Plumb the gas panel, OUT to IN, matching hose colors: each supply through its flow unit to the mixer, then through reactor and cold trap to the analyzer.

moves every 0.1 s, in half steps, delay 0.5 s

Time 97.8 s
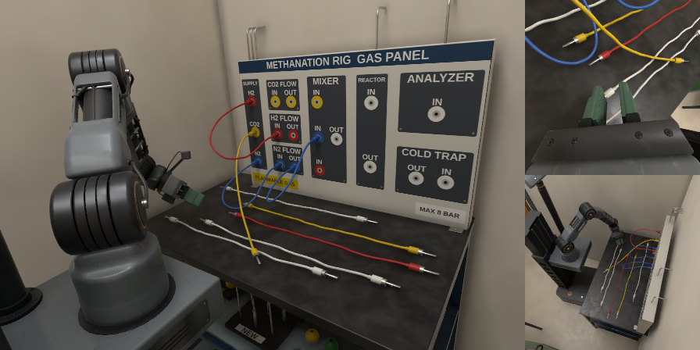C520 R443603474580560500527465410022e417506424

R506500466513536501500
R512504465511534502500
R516508463511534502500
R523510464511536502500
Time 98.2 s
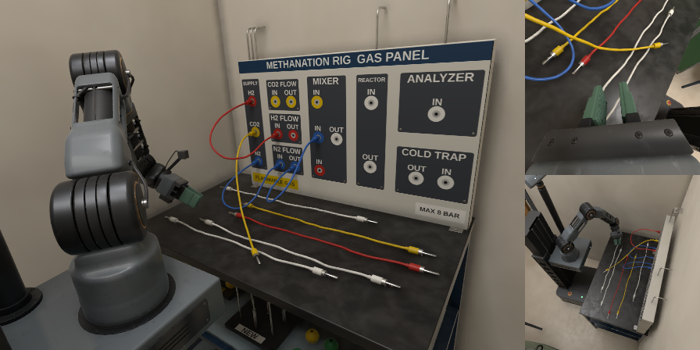C520 R443601468580557483500472404022e417507424

R530510465511536502500
R536510465510534501500
R539510465507534501500
R543510466507536501500
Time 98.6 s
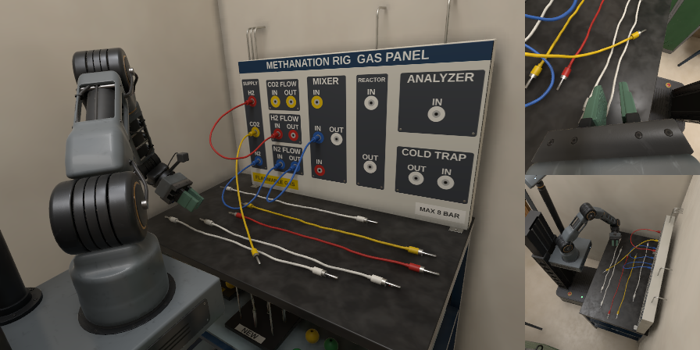C520 R444601460574559468475480405022e419506424

R546510469507536498500
R548510470505536497500
R549510471505536497500
R551510475504536495500
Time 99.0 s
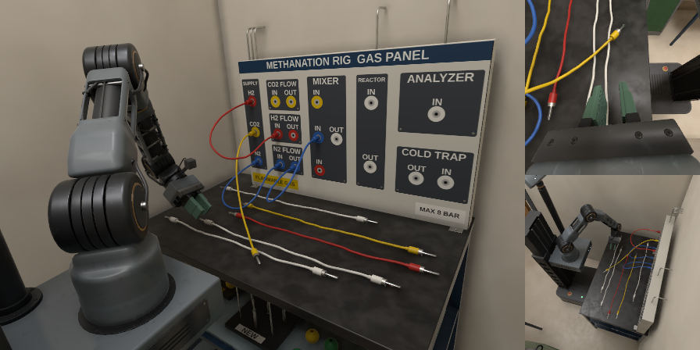C520 R450603452563563455450488414022e426504424

R551510478504536495500
R551510481502534494500
R549510484502530494500
R539510489501526496500
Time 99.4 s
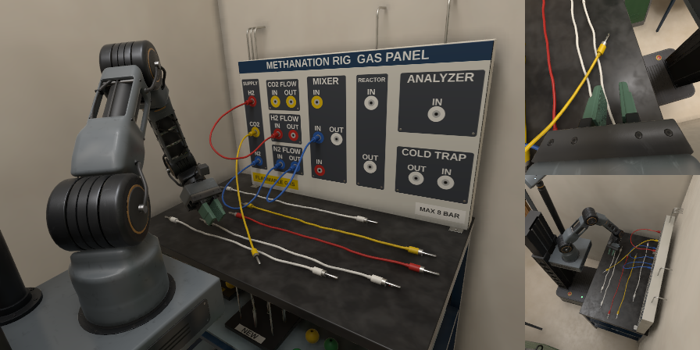C520 R460606445549566442428492431022e435504424

R529508494501520496500
R520504496501512498500
hold
hold
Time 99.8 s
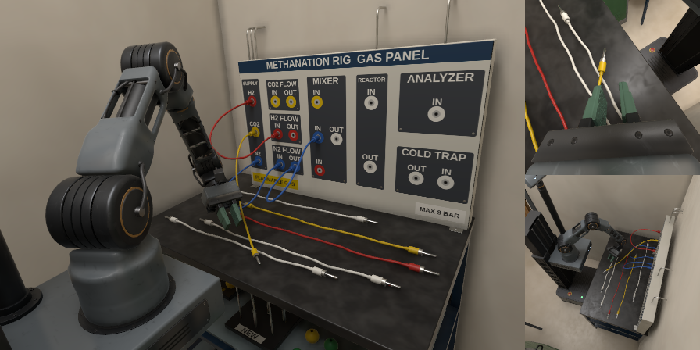C520 R471608440534566433412497453022e445506425

hold
hold
R513514476487504494500
R527530454477508490500
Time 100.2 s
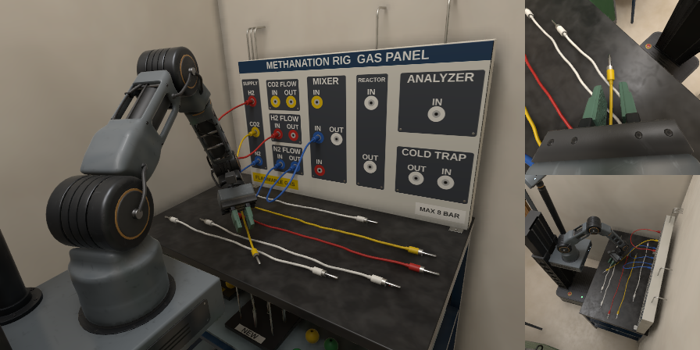C520 R478610438524566429406500467022e451508425

R525536453480508493500
R514532459486506495500
R505520473
R502508486
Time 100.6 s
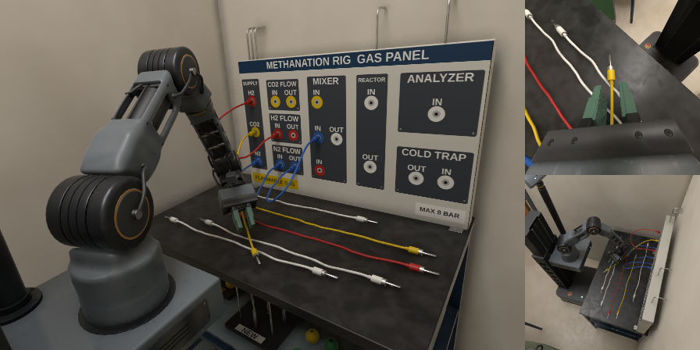C520 R478610438524566429405500467022e452508425

R489504491
R480502493
R484502497
R494504498
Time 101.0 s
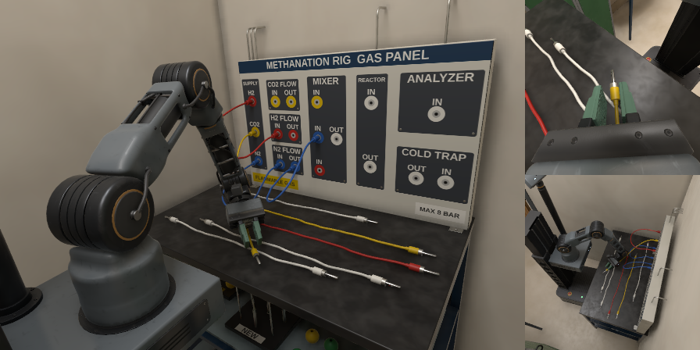C520 R483617428523553419404501473022e457517429

R500510500
R502516501
hold
hold
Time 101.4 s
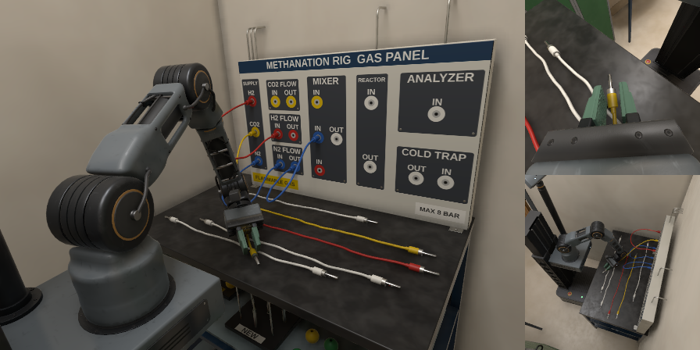C520 R481618426524553419404501473022e456516429

hold
R500506500499500502478
hold
hold
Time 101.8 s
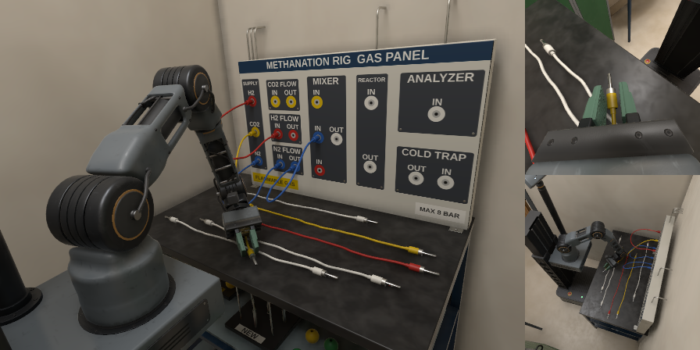C520 R480620426524553418404501473022e456518430

hold
hold
R498506499
hold
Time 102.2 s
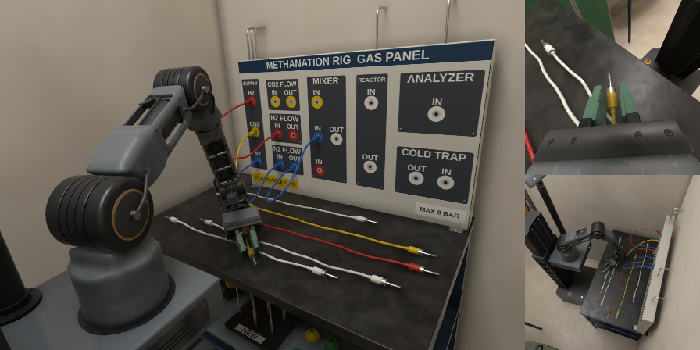C520 R480620426524552418404501473022e456518430

hold
hold
hold
R498484499500498503500
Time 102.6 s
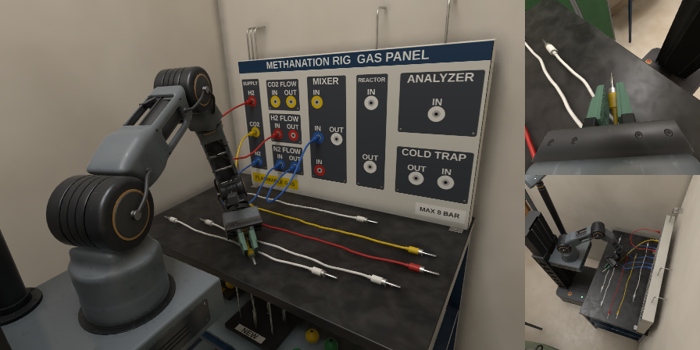C520 R481620426524552418404502473014e456518430

R499464502499494504500
R502446504496484505500
R504438511495474503500
R505436515495468503500
R507438519492466503500
R506442524492464503500
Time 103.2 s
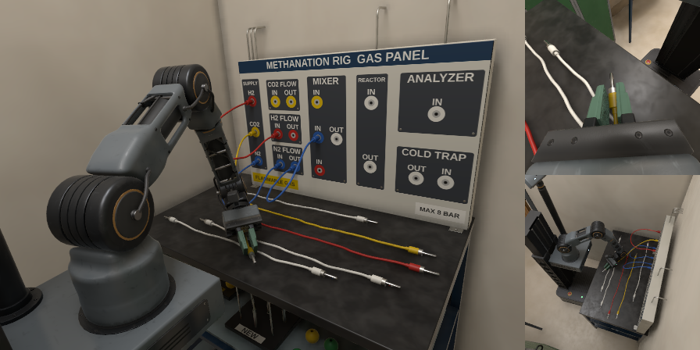C520 R481617426525553419404500471014e456517429

R505444528492464503500
R505446531493464502500
R504448532493464502500
R504450535492464501500
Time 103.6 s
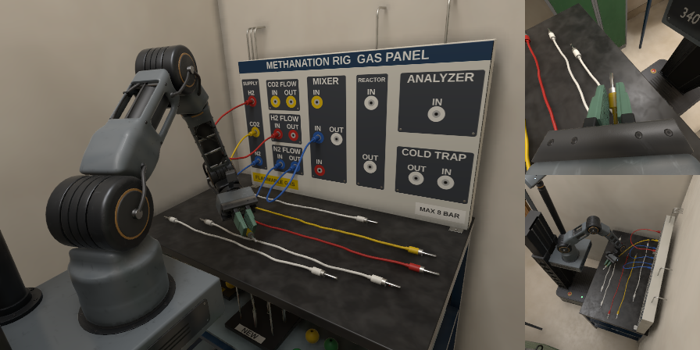C520 R481604429539550423412496453014e451508425

R504450538492464501500
R503454542492464501500
R503456545492466501500
R503458548490466502500
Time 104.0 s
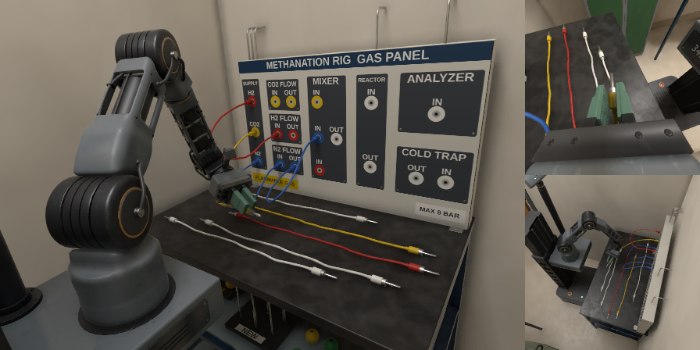C520 R483592435558547434429491431014e445500420

R502460549490464502500
R501460551492464501500
R499460552492466501500
R499460555490464502500
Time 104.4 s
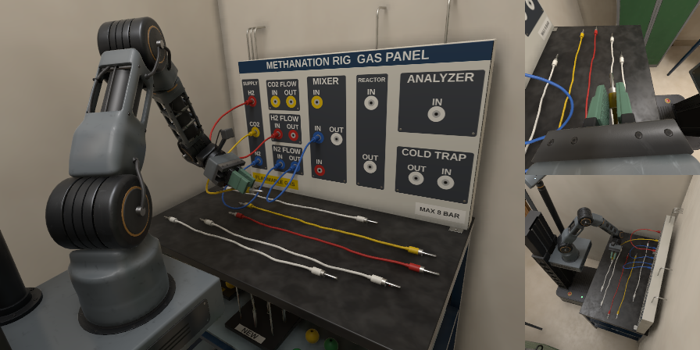C520 R483581444574544449450485415014e440495415

R498456557490464502500
R497454558492464501500
R497454558492464501500
R498456560492464501500
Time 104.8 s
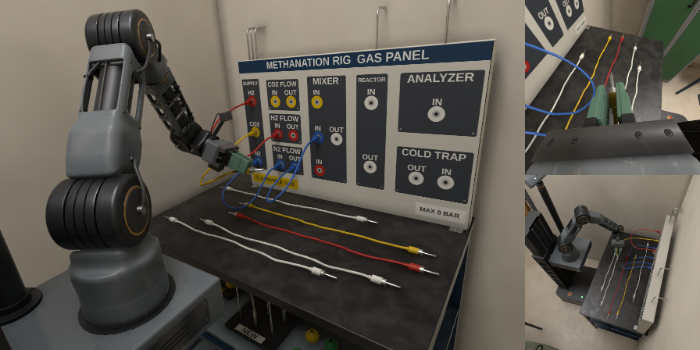C520 R483572455585542467475478406014e437492411

R500456561492464501500
R503460561490464502500
R505464561490466502500
R511468560490466502500
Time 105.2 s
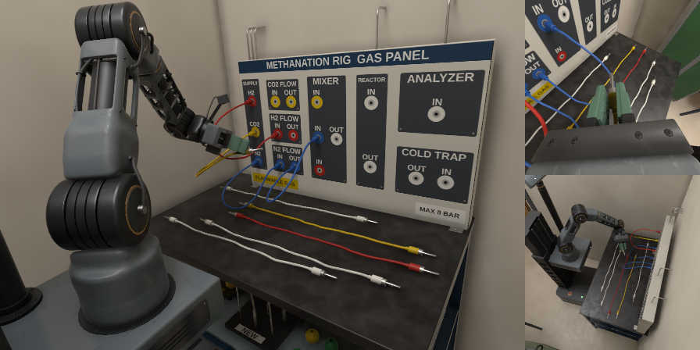C520 R483562468590541488501470405014e435489408

R512474559490464502500
R515476559490464502500
R518476561492464501500
R521478564491464498500
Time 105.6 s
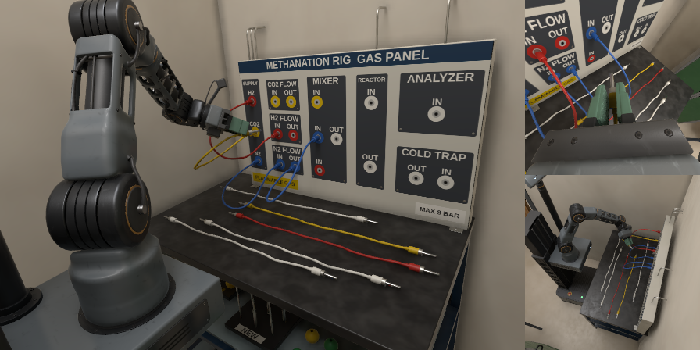C520 R483553482590542510527463411014e435487405

R524478564491466498500
R525480562493468496500
R528482559495472496500
R524488548498482496500
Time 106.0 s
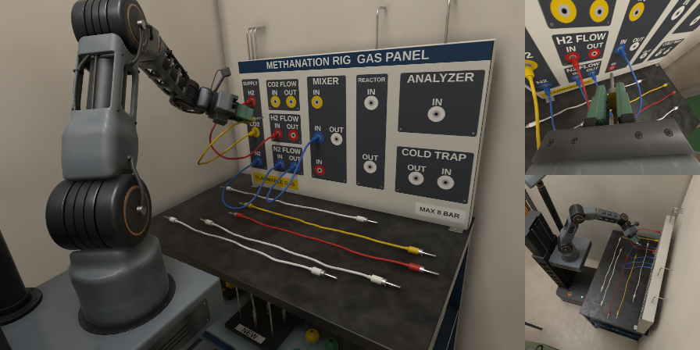C520 R486547495584545529549457424014e436487404

R521494534500492497500
R511498518
hold
R500500500
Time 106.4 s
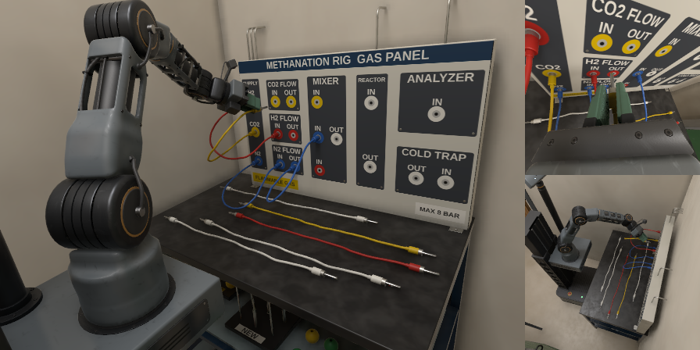C520 R491542509576546547565451442014e440489407

hold
hold
R509502511
R517504520
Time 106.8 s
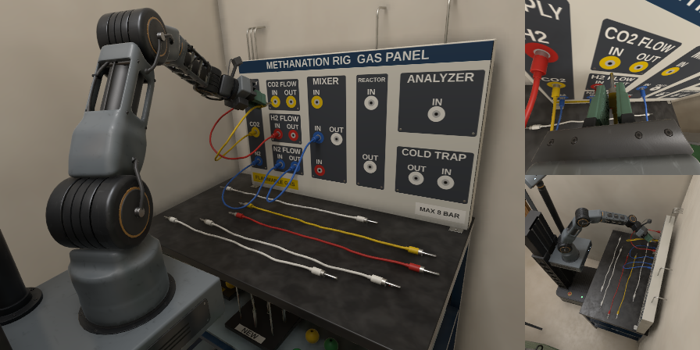C520 R495541516573545551568450446014e442492411

R519504524
R517500520500498500500
R517498520
R520500526
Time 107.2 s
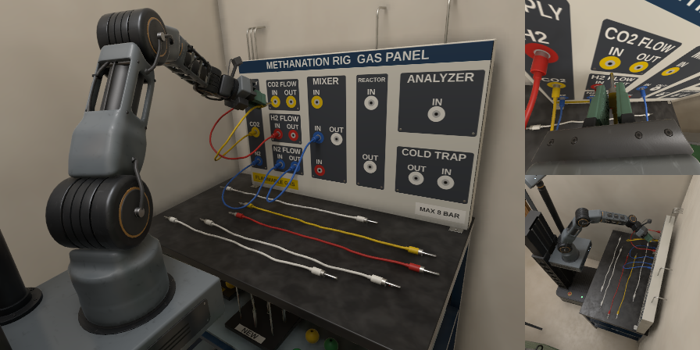C520 R495541516573545551568450446014e442492411

R522500527
R523500528
R522502530
R522502530
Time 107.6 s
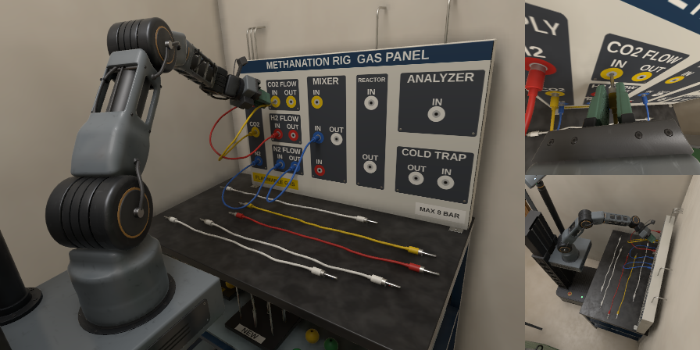C520 R499542521573545551568450447014e444496415

hold
hold
R505502507
R500502500
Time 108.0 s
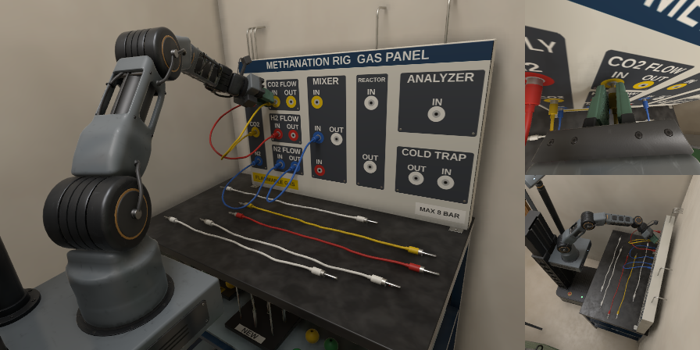C520 R502541524573546550568450447014e446500419

R498502499
R498502499
hold
hold
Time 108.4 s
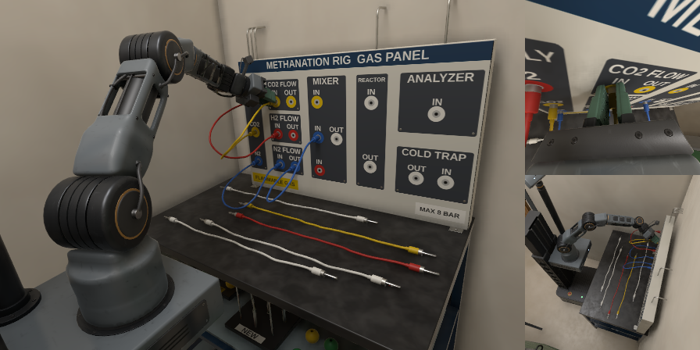C520 R503541525573546550568450447014e447501420

R498502499500500500510
R498502499500500500508
hold
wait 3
R494492495
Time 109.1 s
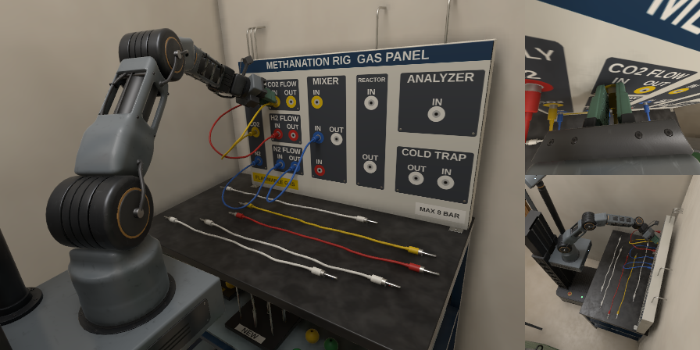C520 R503542525573545551568450447014e447500419

R479482487500502500500
R474466472503504500500
R481452454508508499500
R501444438516514500500
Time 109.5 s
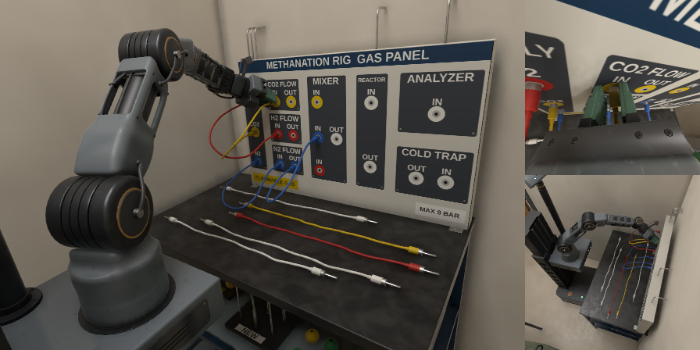C520 R502542525573545551568450447022e446500419

R526448425521520500500
R545468418521522503500
R554496414519526506500
R554522417513528509500
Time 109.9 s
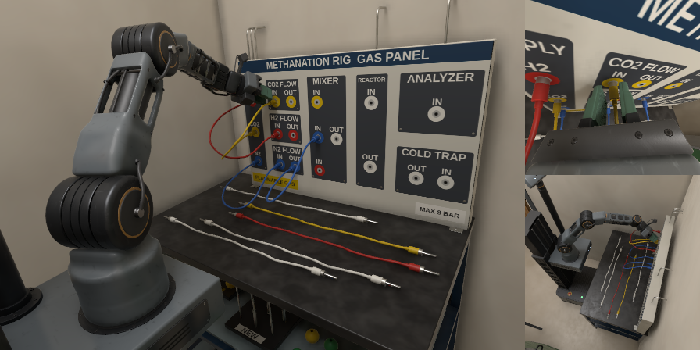C520 R499538522574544551568450446022e444496416

R551544420509526511500
R549558423505526512500
R546564426504526514500
R544568432504528514500
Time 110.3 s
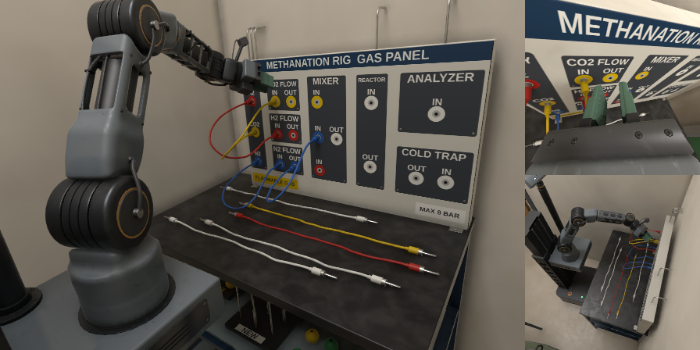C520 R503528506580538547560460431022e443487403

R542570431502528513500
R542570431501528511500
R542570431502530510500
R541570432502530507500
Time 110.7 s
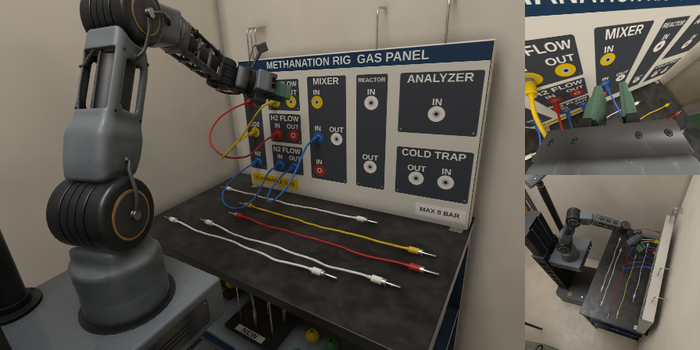C520 R515536488585541533547470417022e445484397

R541570432502532507500
R542570431503534505500
R544568432503534503500
R544566432502534501500
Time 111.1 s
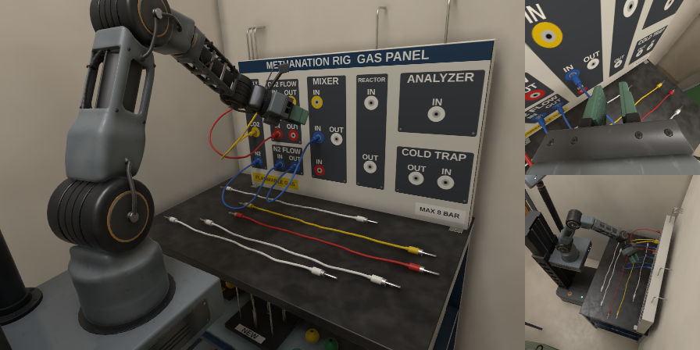C520 R524551473586549516531476408022e449485398

R545566430503534500500
R545566430505534497500
R545564430507534495500
R542564431507534495500
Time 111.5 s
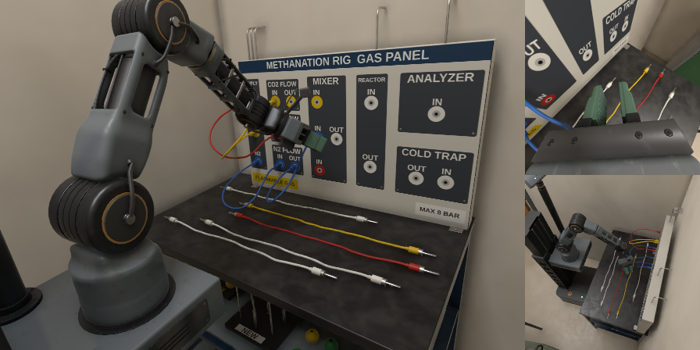C520 R533567457585553496509479403022e456489401

R541564429508534497500
R541564429510532495500
R539564428510532495500
R535562432510530495500
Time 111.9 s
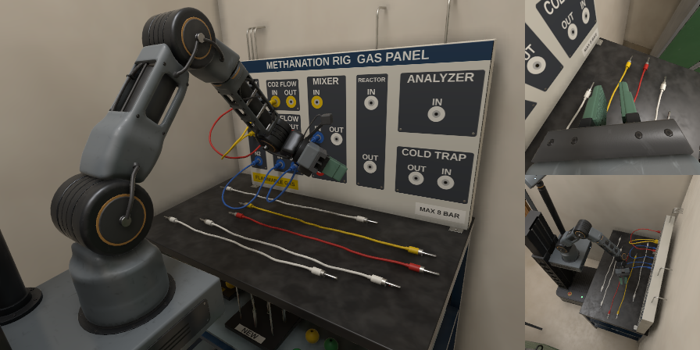C520 R543582442581553476483482403022e465496405

R531558440510526495500
R526548449508522494500
R519534460507516495500
R510520477505510497500
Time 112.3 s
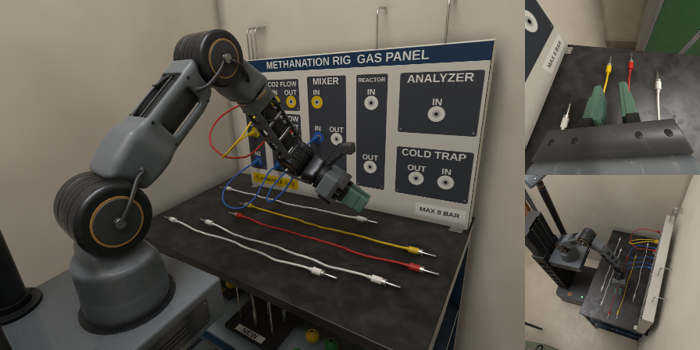C520 R553596426575552459458489410022e476505407

R505508491
hold
R499500502
hold
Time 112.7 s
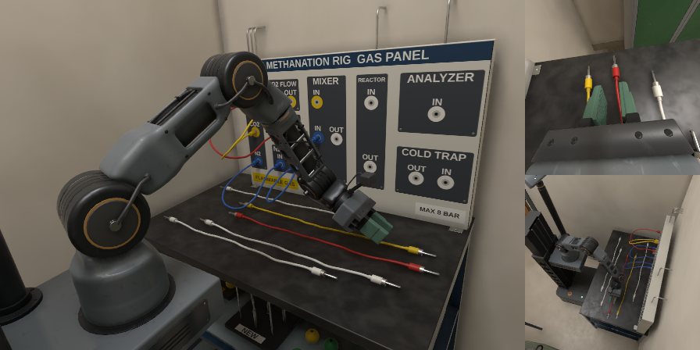C520 R560609412567553448440498420022e486515406

hold
R527506484499498502500
R552516468499496502500
R552526465500496500500
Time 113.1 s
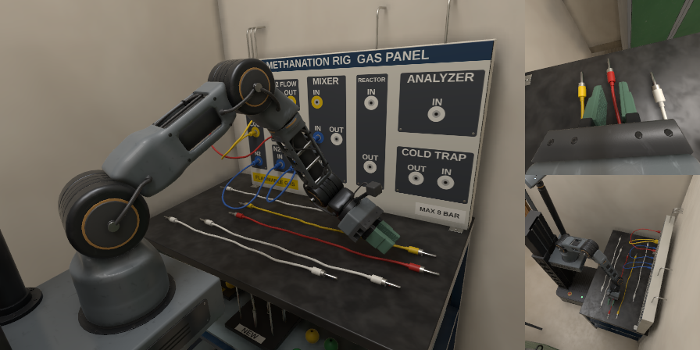C520 R561611409566553446436500423022e488517405

R536532473498496499500
R522532484
R512528492
R503516497
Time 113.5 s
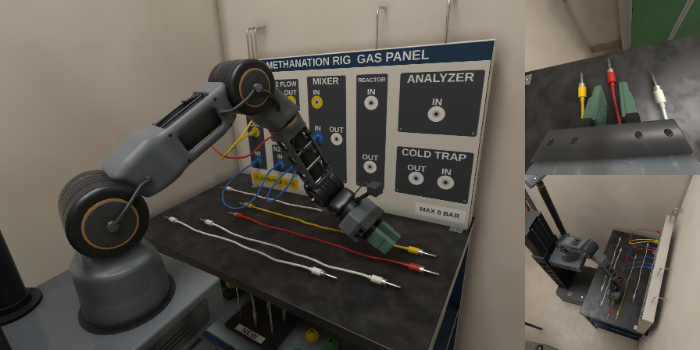C520 R563612408566553447437500422022e489518404

hold
hold
R500502500502500501478
hold
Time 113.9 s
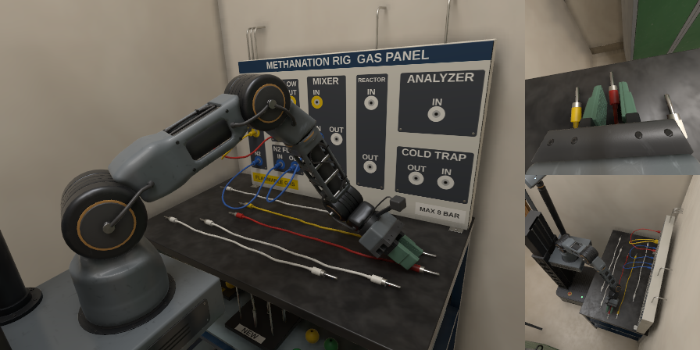C520 R572618402567553448439499421022e495524401

hold
hold
hold
hold
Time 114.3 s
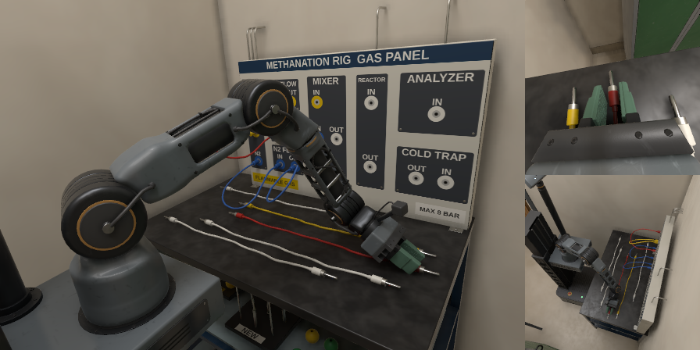C520 R573620401567552448439499421022e496526401

hold
hold
R503482500
R507458498503498500500
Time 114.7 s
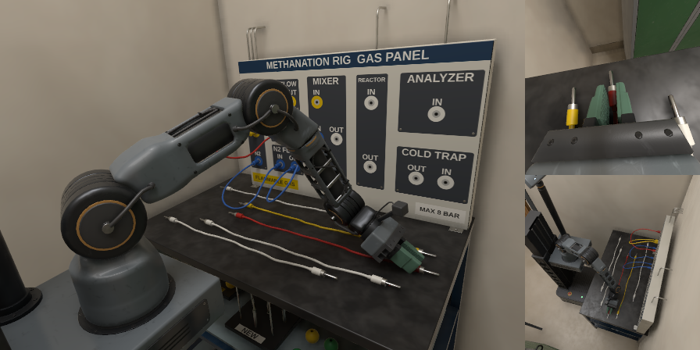C520 R573620401567553448439499421015e496526401

R517434496508498497500
R528420495512498495500
R539408495514494493500
R543404493515492492500
R543402493516492490500
R542400497516492488500
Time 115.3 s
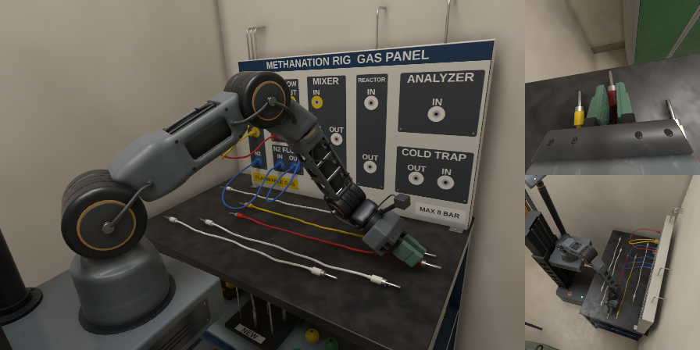C520 R574614401568554450440501420015e495522400

R540398500515490486500
R537398500513488488500
R533396502513488488500
R529394507512486486500
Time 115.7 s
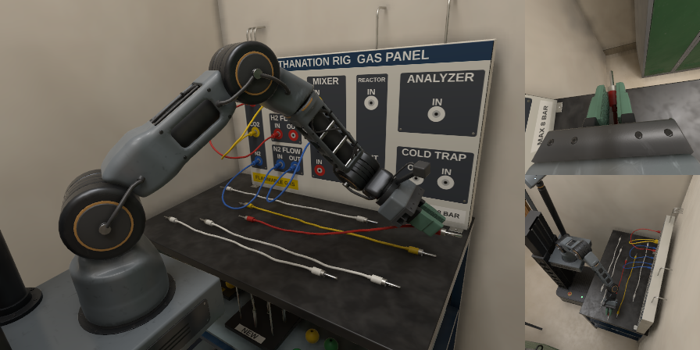C520 R582594400573555459444513418015e491510393

R519394511511484488500
R507394519509482489500
R488398529509478492500
R469408539508474494500
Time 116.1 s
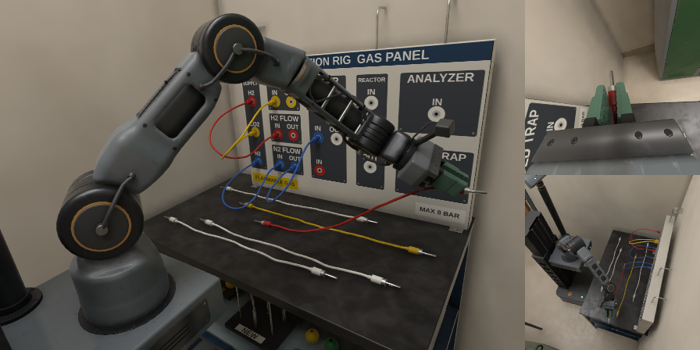C520 R591572400580552471452527417015e486501387

R447426552505472497500
R433446564504470501500
R427466572505470504500
R423482576503470505500
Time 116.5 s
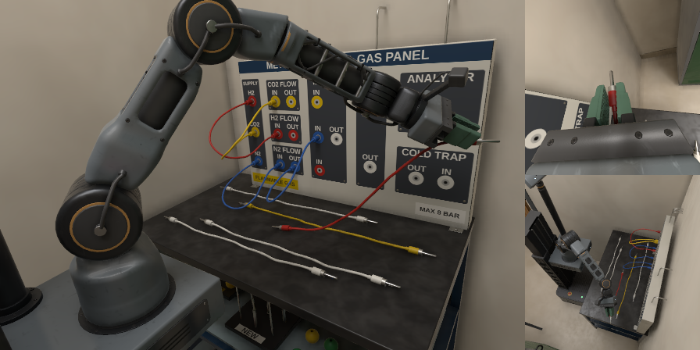C520 R594548403587547486466538414015e479493382

R425496580503470505500
R428508586502470507500
R431518588503472508500
R434524591503472508500
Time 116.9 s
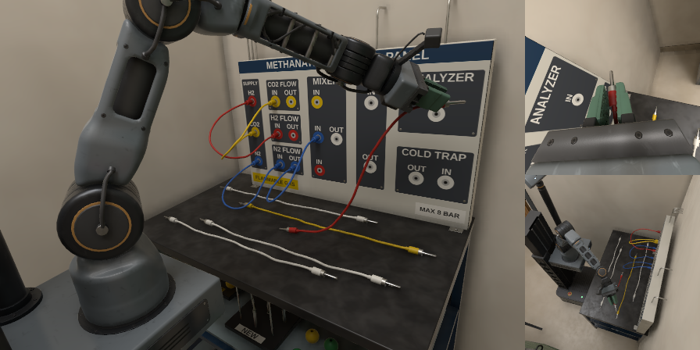C520 R582533415589545507486542410015e466485378

R438532589503472508500
R439538588502472510500
R439542588502472510500
R441546586503474508500
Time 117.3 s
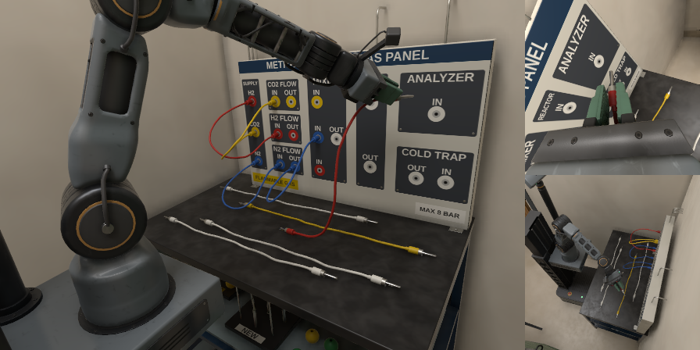C520 R565532433583549527504544410015e456481378

R439548582505474507500
R437550581505472507500
R434548575506472505500
R433550571506474505500
